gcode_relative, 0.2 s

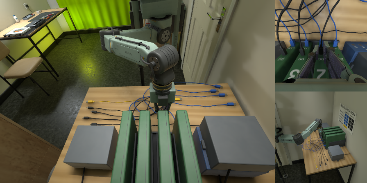R 774 -81 125, 15 -1 -99, 11 99 1, 12. Camera 1054 -142 592, -67 -5 -74, 5 99 -11

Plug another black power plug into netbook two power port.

G91 G1 X3.7 Y-0.5 Z0.1 A-0.1 B-0.1 C-0.5 S0.0
